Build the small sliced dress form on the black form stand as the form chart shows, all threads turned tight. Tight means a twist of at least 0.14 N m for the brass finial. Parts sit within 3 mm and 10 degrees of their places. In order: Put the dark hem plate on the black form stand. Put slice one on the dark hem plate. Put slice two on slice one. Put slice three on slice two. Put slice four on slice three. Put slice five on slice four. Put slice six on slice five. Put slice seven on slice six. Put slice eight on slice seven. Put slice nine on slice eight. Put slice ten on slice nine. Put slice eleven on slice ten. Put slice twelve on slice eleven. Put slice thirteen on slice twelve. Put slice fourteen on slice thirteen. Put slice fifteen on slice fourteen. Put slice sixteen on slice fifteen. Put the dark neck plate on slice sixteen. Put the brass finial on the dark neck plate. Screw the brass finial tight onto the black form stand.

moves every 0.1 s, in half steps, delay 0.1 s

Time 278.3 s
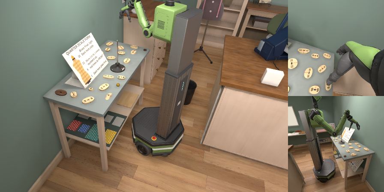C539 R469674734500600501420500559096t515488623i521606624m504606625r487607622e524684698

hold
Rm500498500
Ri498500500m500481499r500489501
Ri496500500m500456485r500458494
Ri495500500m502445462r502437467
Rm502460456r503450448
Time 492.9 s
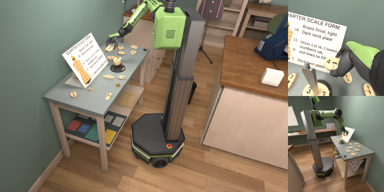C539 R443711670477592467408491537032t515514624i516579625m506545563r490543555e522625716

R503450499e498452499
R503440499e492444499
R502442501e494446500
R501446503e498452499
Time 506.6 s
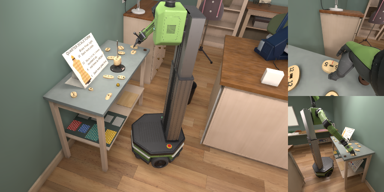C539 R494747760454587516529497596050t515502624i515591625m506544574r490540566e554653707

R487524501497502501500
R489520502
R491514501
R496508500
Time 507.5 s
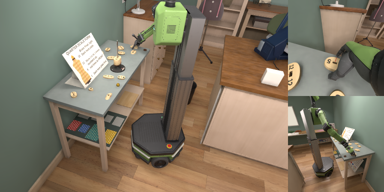C539 R492752760454587516530499595049t516503624i515590625m506544574r490540566e552660703

hold
Rt499512500i500489500
Rt499511500i500488500
Rt499510500i501493500
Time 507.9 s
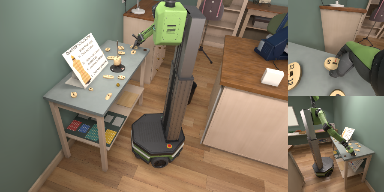C539 R491752760454587515530499595032t516514625i514577626m506544574r490540566e552660703

Rt499500500i501498500
Rt499505499i501494499m500500499r500500498
Rt499509499i501489498m500500497r500500497
Rt499511499i501489498
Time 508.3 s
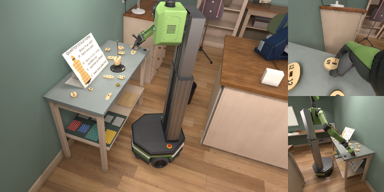C539 R491752760454587516530499595031t516513625i515575626m506544573r490540564e552660703

R499496502t499514498i501488498m500500497r500500497
R499478502502498501500m500500497r500500497
R497458503506500500500t500513498i501488498m500500497
R484442507513508499500m500500497r500500497
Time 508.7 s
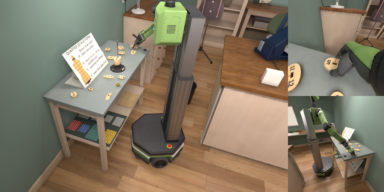C539 R491748760454587517530497595030t515514624i515575625m506544569r490540561e553655706

R470436510522516500500
R463434513527522498500m500500497r500501497
R464436514527528498500
R473436509525532497500t502512499m500500497r500501498
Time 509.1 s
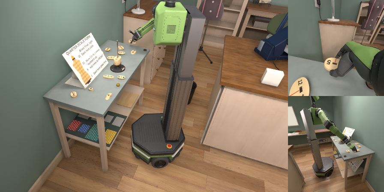C539 R485735764459583538543481588030t515514624i515575625m506544565r490541558e548653708

R481432504523532496500
R490426498523532496500
R495422496522534498500t501513499m500501499r500501499
R504420491523534501500
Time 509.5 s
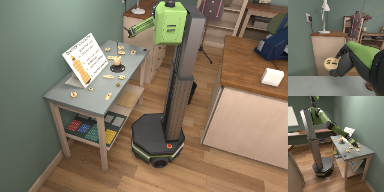C539 R483720764472576559562467572031t516514624i515575625m506544563r490542556e542655708

R510416487525532501500
R515412482527530502500
R521414480528526505500
R521426480526520504500
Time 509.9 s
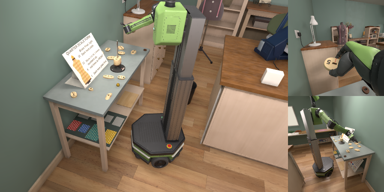C539 R486703762485563576575457550031t516514625i515575625m506545563r490543556e538652709

R515446484520512504500
R509472493512506502500
R505490498
hold
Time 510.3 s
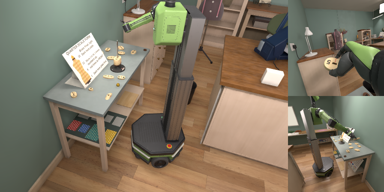C539 R488695760488555583579455541031t516514625i515575625m506545563r490543556e538649711

hold
R500498500
R498490499e500492500
R500476500e500476500
R500458500e500460500
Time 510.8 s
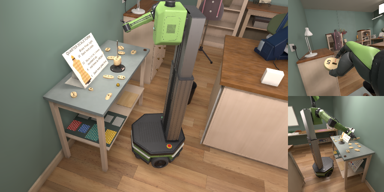C539 R488693760489555583579454541031t516514625i515575625m506545563r490543556e538647711

R503446499e497452501
R501442498e497450501
R500446500e497452501
R502450501e500452500
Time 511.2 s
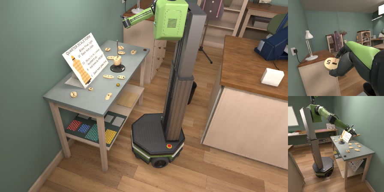C539 R488682760489554583579454541031t516514625i515575625m506545563r490543556e538636711

R502456501e501456498
R503470499e503464499
Re501482498
hold
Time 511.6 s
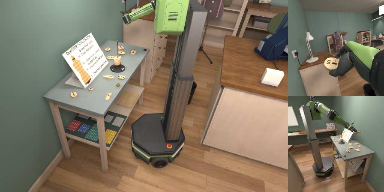C539 R488675760488555583579454541031t516514625i515575625m506545563r490543556e538629711

hold
hold
R498498499
hold
B500500505
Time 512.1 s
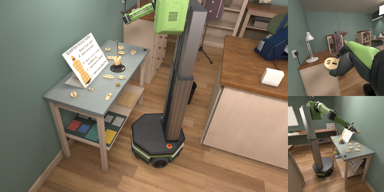C539 R488676760488555583579454541031t516514625i515575625m506545563r490543556e538629711

B500500514
B500500525
B500500534
R497498497 B500500543
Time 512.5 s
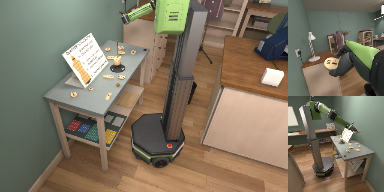C539 R480676757485555582577455545031t516514625i515575625m506545563r490543556e531629709

B500500551
B500500558
R498498499500500500500 B500500564
B500500570
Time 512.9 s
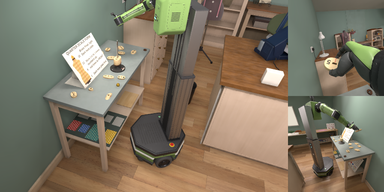C539 R456676742472555579569455556031t516514625i515575625m506545563r490543556e512629703

B500500575
B500500580
B500500583
B500500585
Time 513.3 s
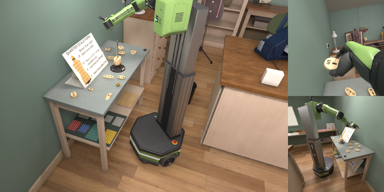C539 R426675716456555571555455570031t516514625i515575625m506545563r490543556e489629689

R501500498 B500500587
B500500586
B500500586
R501498498 B500500583
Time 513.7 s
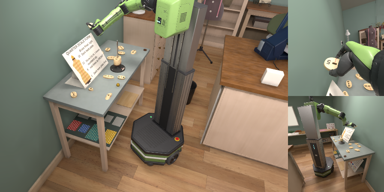C539 R399676679440555558536455581031t516514625i515575625m506545563r490543556e467629668

B500500580
B500500576
B500500572
B500500565
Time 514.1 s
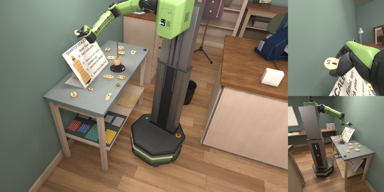C539 R384675640428555543517455587031t516514625i515575625m506545563r490543556e452629646

R502500501 B500500558
B500500551
B500500543
B500500534
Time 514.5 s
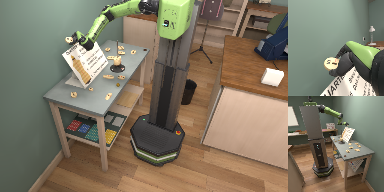C539 R378675611422555531503454589031t516514625i515575625m506545563r490543556e445629629

R501500503 B500500525
B500500516
R500500504
R499500502 B504500501
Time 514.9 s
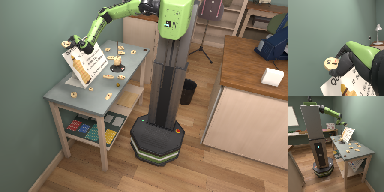C539 R378676599420555525497454589031t516514625i515575625m506545563r490543556e443629623

B512500499
Rt502513498i501488498 B521500499
B530500500
B538500500
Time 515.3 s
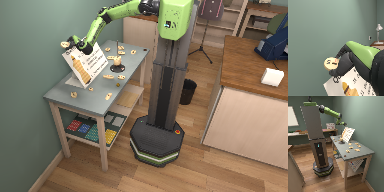C539 R376675595420555525497455589031t517514625i515575625m506545563r490543556e441629616

B545500500
B552500500
B558500500
B563500500
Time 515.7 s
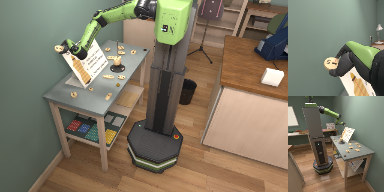C539 R369676576420555525497455589031t518514624i514575625m506545563r490543556e434629596

Rt500512498 B567500500
B571500500
B574500500
B574500500
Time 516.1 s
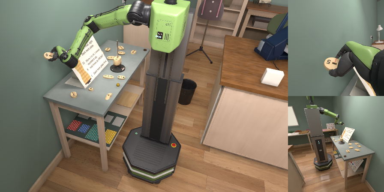C539 R360676549420555525497454589031t518514624i514575625m506545563r490543556e425629569

B574500501
B573500501
B572500500
Rt499513499 B568500500
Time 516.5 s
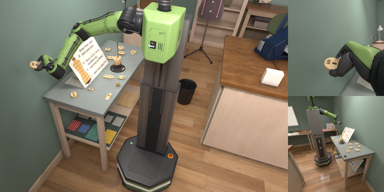C539 R350676520420555525497454589031t517514624i514575625m506545563r490543556e415629540

B564500500
B559500500
B553500500
B547500500
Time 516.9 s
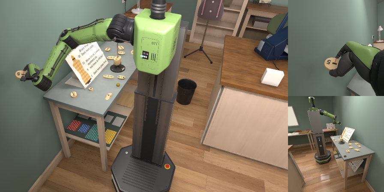C539 R341676495420555525497454589031t516514624i514575625m506545563r490543556e407629517

B540500500
B531500500
B523500500
B514500500
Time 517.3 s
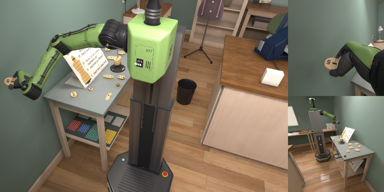C539 R336676480420555525497454589031t516514624i514575625m506545563r490543556e402629504

hold
hold
hold
hold
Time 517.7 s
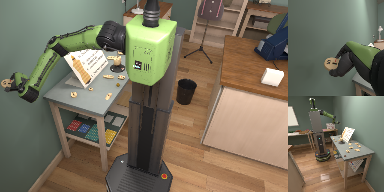C539 R335676479420555525497454589031t516514624i514575625m506545563r490543556e402629502

hold
hold
B500500498
B500500492
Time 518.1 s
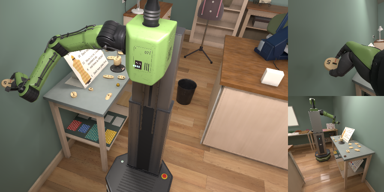C539 R335676478420555525497454589031t516514624i514575625m506545563r490543556e402629502

B500500483
B500500474
R501500503 B500500466
B500500459
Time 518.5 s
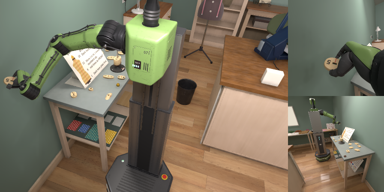C539 R336676488422555530501454589031t516514625i514575625m506545563r490543556e404629510

R501500503500500500500 B500500452
B500500444
B500500437
B500500432
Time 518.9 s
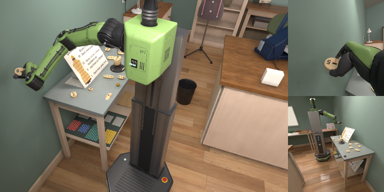C539 R341676515427555541514454588031t516514625i514575625m506545563r490543556e411629527

R501500503 B500500428
B500500423
B500500419
B500500416
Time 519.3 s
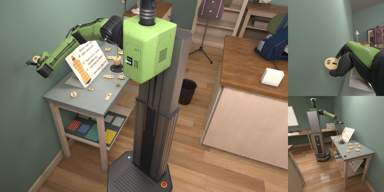C539 R354676552437555555533454583031t516514625i514575625m506545563r490543556e426629549

B500500414
B500500412
B500500411
B500500413
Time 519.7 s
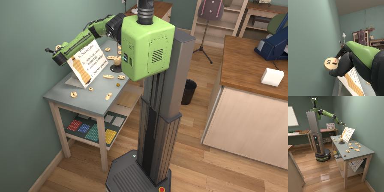C539 R379676590453555569552454572031t516514625i514575625m506545563r490543556e448629570

B500500414
B500500416
B500500418
B500500422
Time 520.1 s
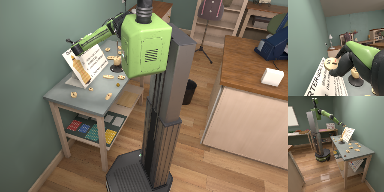C539 R412676620471555578568454557031t516514625i514575625m506545563r490543556e474629584

B500500427
B500500433
B500500439
R499498497 B500500445
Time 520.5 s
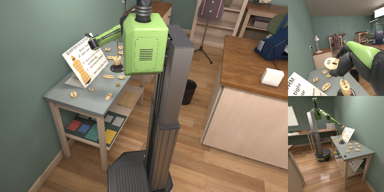C539 R445676639488555583578454542031t516514625i514575625m506545563r490543556e497629590

B500500451
B500500459
B500500467
R498498499 B500500475
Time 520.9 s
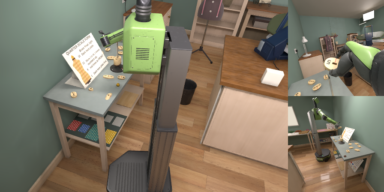C539 R468676647499555584583454531031t516514625i514575625m506545563r490543556e512629592

B500500483
R496498499 B500500492
hold
hold
